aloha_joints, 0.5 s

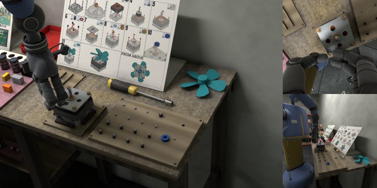R joints 123 17 -121 128 -56 14 -104, 555 -7 65, -1 0 -100, 49 -87 0, 9, tips 0 -17 159, 15 15 160, -15 14 160. Torso joints 573. Camera 787 -917 766, 2 79 -62, 99 -9 -7
[2.152, 0.305, -2.114, 2.233, -0.972, 0.241, -1.813, 0.06, 0.000, -0.017, 0.159, 0.015, 0.015, 0.160, -0.015, 0.014, 0.160, 0.573]

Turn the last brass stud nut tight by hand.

[2.178, 0.296, -2.149, 2.231, -0.937, 0.246, -2.395, 0.00, 0.000, -0.012, 0.158, 0.015, 0.009, 0.160, -0.015, 0.008, 0.160, 0.574]
